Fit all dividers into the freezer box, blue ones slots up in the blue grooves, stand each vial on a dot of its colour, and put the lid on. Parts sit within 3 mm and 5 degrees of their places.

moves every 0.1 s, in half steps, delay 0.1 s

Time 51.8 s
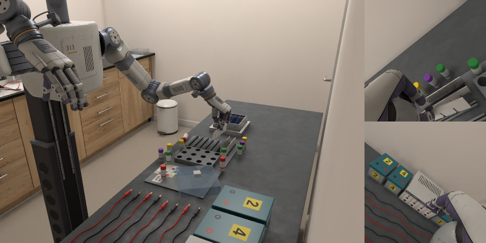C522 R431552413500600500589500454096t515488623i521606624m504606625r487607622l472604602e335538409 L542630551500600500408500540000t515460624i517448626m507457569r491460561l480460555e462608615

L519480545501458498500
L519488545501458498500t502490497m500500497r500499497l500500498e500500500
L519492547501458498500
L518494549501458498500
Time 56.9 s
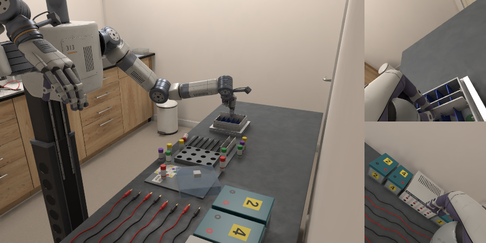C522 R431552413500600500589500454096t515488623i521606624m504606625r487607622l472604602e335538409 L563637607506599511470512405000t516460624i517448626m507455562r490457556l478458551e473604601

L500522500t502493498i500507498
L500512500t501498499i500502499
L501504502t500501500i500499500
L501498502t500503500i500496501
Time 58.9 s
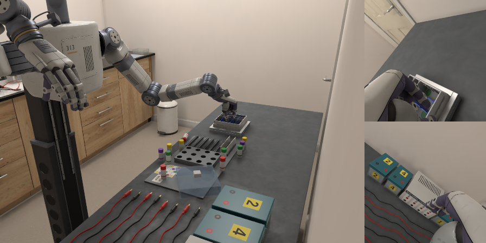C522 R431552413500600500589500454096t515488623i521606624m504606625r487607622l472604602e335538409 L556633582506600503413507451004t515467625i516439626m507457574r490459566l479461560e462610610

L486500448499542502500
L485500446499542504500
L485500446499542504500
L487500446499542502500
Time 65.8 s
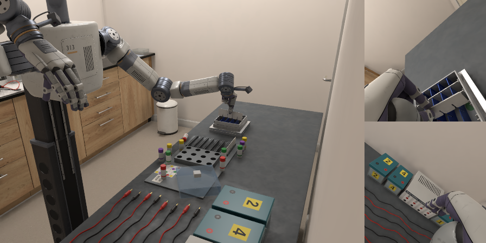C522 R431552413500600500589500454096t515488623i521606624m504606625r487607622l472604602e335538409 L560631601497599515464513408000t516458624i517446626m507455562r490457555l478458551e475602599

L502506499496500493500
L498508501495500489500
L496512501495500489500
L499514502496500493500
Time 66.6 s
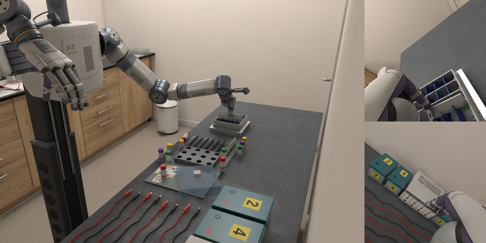C522 R431552413500600500589500454096t515488623i521606624m504606625r487607622l472604602e335538409 L560634601504599511464512407000t516458624i517446626m507455562r490457555l478458551e472604601

L500510500
L498520501
L498532501
L500536500
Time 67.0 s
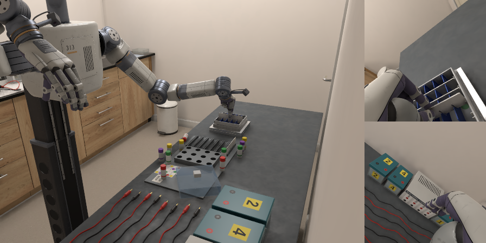C522 R431552413500600500589500454096t515488623i521606624m504606625r487607622l472604602e335538409 L560636601504599511464512407000t516458624i517446626m507455562r490457555l478458551e472605601

L500532500
L500522500t502494498i500507497
L500510500t501498499i500502499
Lt500501500i500499500
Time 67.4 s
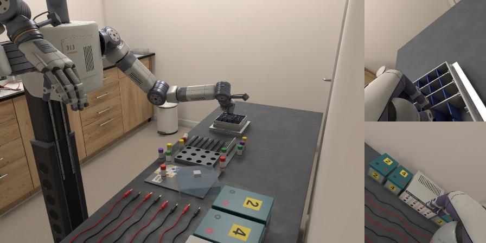C522 R431552413500600500589500454096t515488623i521606624m504606625r487607622l472604602e335538409 L560642601504599511464512407000t516458624i517446626m507455562r490457555l478458551e471606600

L501498502t500503500i500497500
L501494502500502500500t500505500i500495500
L500480500500506500500t500508500i499493500m500501505r500501504l500502504
L501468496500510500500t499506500i499495500m500501504l500501503
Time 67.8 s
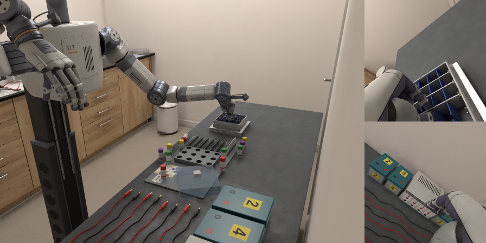C522 R431552413500600500589500454096t515488623i521606624m504606625r487607622l472604602e335538409 L560641601504599511464512408000t516462624i517443626m507455563r490457556l478458551e471606600

L497464482498522501500i499498500m500501507r500502507l501502506e494500522
L495468466498534501500m500500503r500501504l501501502e489504526
L491478453496542501500m500502505r500500502l501502503
L492486448496544501500m500501504r500500502l501501503
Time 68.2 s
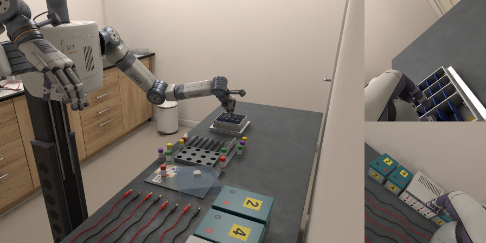C522 R431552413500600500589500454096t515488623i521606624m504606625r487607622l472604602e335537409 L560635597505599510449511415005t515467624i516439626m507456569r490459562l479460556e470606604

L491492446497544503500
L493494444499544502500m499500502r500500502l500500502
L493496444499544502500m499499502r500500502
L493498444497544503500l500500501
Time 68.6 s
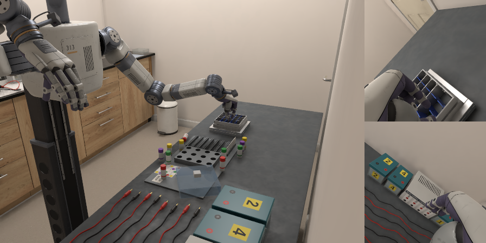C522 R431552413500600500589500454096t515488623i521606624m504606625r487607622l472604602e335538409 L558633586506600507427509432004t515467624i516439626m506457573r490459564l479461559e467608606

L491500446497544503500
L491500446497544503500
L491500446499544502500
L493500446499544502500
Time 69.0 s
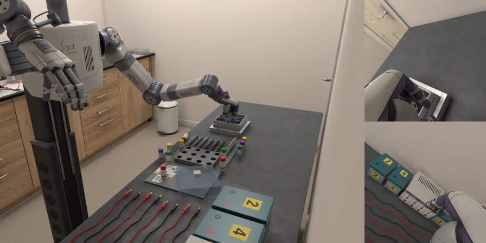C522 R431552413500600500589500454096t515488623i521606624m504606625r487607622l472604602e335538409 L557633576506600503410506456004t515467624i516439626m506456574r490459565l479461560e465608608

L493500444499544502500e504494513
L493500444499544502500
L493500444499544502500
L493500446499544502500
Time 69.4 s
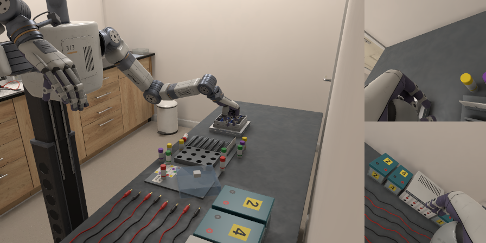C522 R431552413500600500589500454096t515488623i521606624m504606625r487607622l472604602e335538409 L555633565505600502401505484004t515467624i516439626m506456574r490459565l479461560e465608610

L493500446499544504500
L493500446499544504500
L493502446499544504500
L493504444499544502500
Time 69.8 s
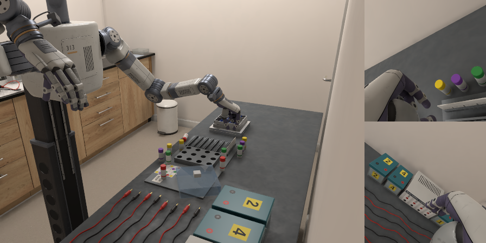C522 R431552413500600500589500454096t515488623i521606624m504606625r487607622l472604602e335538409 L554633555502600501401502513004t515467624i516439626m506456574r490459565l479461560e467606610

L493506444499544502500
L491510446499542502500
L494514456501532502500
L495516468501522502500
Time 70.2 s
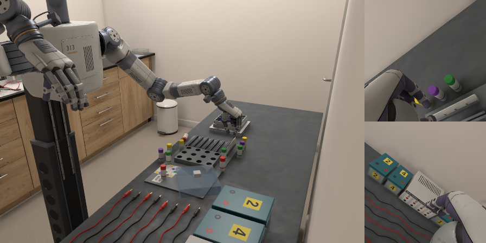C522 R431552413500600500589500454096t515488623i521606624m504606625r487607622l472604602e335538409 L553635544501600500408501540004t515467624i516439626m506456574r490459565l479461560e470604609

L497512482
hold
hold
L501500502500500500500
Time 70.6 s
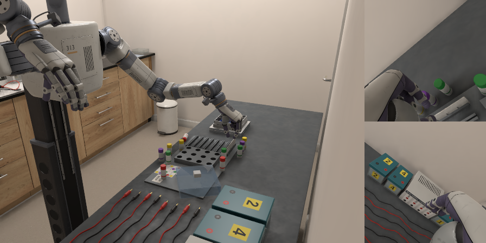C522 R431552413500600500589500454096t515488623i521606624m504606625r487607622l472604602e335538409 L552637541500600500411500546004t515467624i516439626m506456574r490459565l479461560e471604607

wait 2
L500526500
L500548500t500495500i500506500
L500552500
L502532499t500495500i501506500
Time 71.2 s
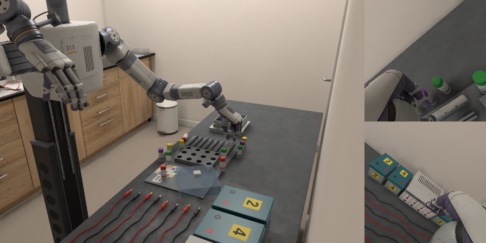C522 R431552413500600500589500454096t515488623i521606624m504606625r487607622l472604602e335538409 L552641541500600500411500546003t515466624i516440626m506456574r490459565l479461560e470605607

Lt500495500i501506499
Lt500496500
Lt500495500
L498498501t500497499i500504499
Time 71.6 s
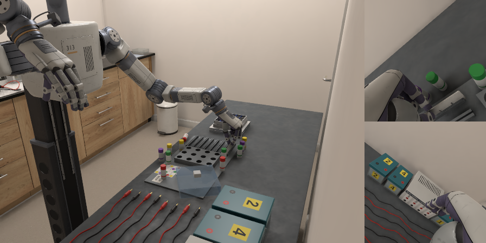C522 R431552413500600500589500454096t515488623i521606624m504606625r487607622l472604602e335538409 L553645541500600500411500546000t515461625i517447626m506456574r490459565l479461560e469606606

L500484500t501493497i501508497m500500497r500500498l500499498
L501464502t501493496i502510496r500500497l501500497
L503434510t501491497i502510497m500500497
L501418520500496500500m500500497r500500497l501499497
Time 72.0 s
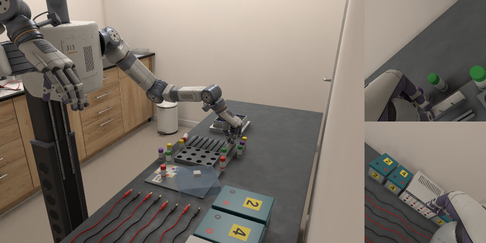C522 R431552413500600500589500454096t515488623i521606624m504606625r487607622l472604602e335538409 L553642541500600500411500546000t515460624i517448625m506456572r490459564l479461558e470605607

L504428530499482498500m500500497r500500497l501500497
L503454534499468498500m501500497
L502476539501460498500m501500497r500500497l500500498
L504482538501458498500
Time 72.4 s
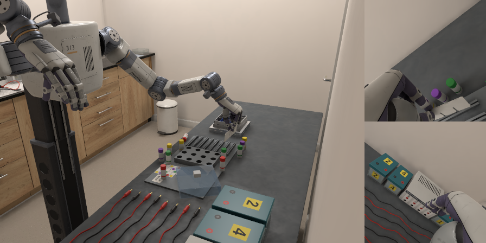C522 R431552413500600500589500454096t515488623i521606624m504606625r487607622l472604602e335538409 L553629546501600500407501537000t515460624i517448626m506456569r491459560l480461554e471603609

L505486540501458498500m500500497r499499497l500499498
L503490541501458498500
L504494545501458498500m500500497
L504496543501460498500r500499499l500499499
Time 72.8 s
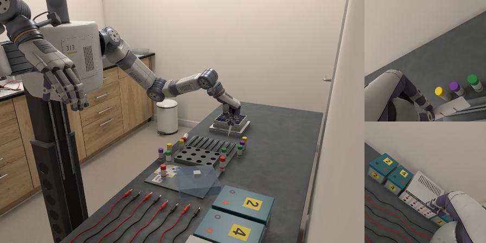C522 R431552413500600500589500454096t515488623i521606624m504606625r487607622l472604602e335538409 L554626554503600501401503510000t515460624i517448626m507456565r490459557l479460552e469605609

L506496544503460497500
L504498545503458497500m500499499r500499499
L506498544503458497500
L504500543503458497500e502500493
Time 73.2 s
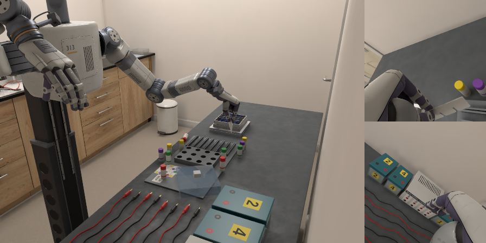C522 R431552413500600500589500454096t515488623i521606624m504606625r487607622l472604602e335538409 L555626562504600503402505483000t515460624i517448626m507456563r490458557l479459551e468606608

L505500542503460497500
L505500542504460499500
L505500542502460499500
L504500543504458499500
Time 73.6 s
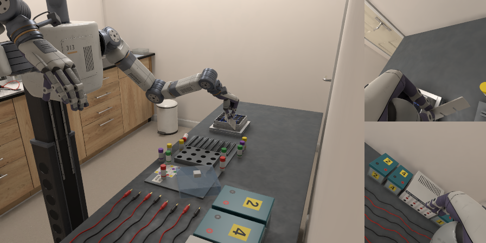C522 R431552413500600500589500454096t515488623i521606624m504606625r487607622l472604602e335538409 L555626571505600506410507457000t515460624i517448626m507455563r490458556l479459551e469606607

L504502545504458499500
L506500544504458499500
L506500544504458499500t502490497r500499499l500499499
L505500542504458499500
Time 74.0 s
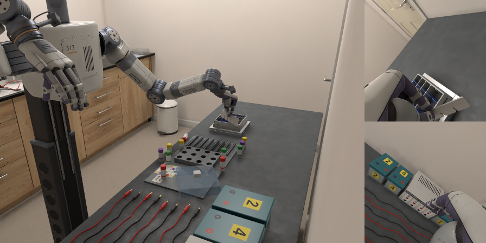C522 R431552413500600500589500454096t515488623i521606624m504606625r487607622l472604602e335538409 L556626579503600509425508434000t515460624i517448626m507455563r490458556l479459551e470605604

L504502545504458499500
L506502544504460499500
L506504544504460501500
L505506542504460501500
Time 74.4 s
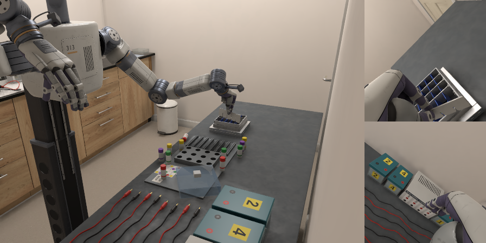C522 R431552413500600500589500454096t515488623i521606624m504606625r487607622l472604602e335538409 L557626588501599511446510417000t515460624i517448626m507455563r490457556l478458550e473604601

L504508536502468499500
L504510528502480499500
L503506518502490499500
hold
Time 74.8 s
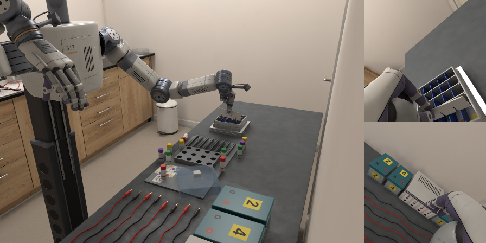C522 R431552413500600500589500454096t515488623i521606624m504606625r487607622l472604602e335538409 L558627595499599513464511407000t515460624i517448626m507455563r490457556l478458550e475602599

hold
hold
L498508499500498500500
L498516501
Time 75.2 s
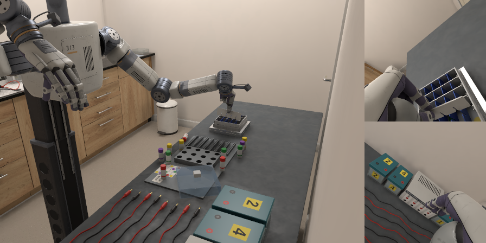C522 R431552413500600500589500454096t515488623i521606624m504606625r487607622l472604602e335538409 L558628596498599513466512407000t515460624i517448626m507455563r490457556l478458550e475602598

L498522501
L500518500499498498500
L501512498
L503506497
